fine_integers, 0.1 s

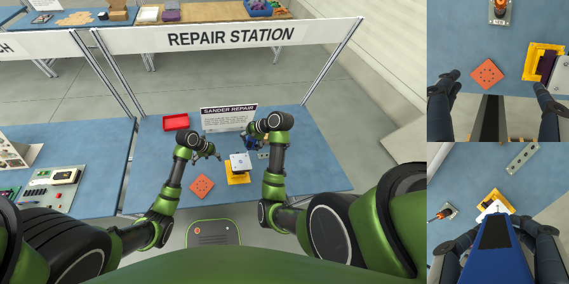R 486 -222 280, -1 0 -100, -59 -81 1, 35, tips 0 -27 144, 12 25 145, -12 25 146. L 443 6 210, 0 0 -100, 3 -100 0, 126, tips 0 72 146, 12 -71 147, -12 -71 147. Base. Head -4 58. Camera 101 -5 944, 53 -4 -85, -7 -100 0
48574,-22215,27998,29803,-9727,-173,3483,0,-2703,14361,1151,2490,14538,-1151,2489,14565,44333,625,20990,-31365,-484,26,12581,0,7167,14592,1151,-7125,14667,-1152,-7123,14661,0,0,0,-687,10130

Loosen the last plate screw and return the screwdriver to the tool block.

48492,-22118,27519,29847,-9714,-298,2004,0,1431,12100,1152,-791,13068,-1152,-787,13083,44377,617,20982,-31363,-485,37,12549,0,7196,14581,1152,-7071,14669,-1151,-7070,14662,1,14,2,-697,10133
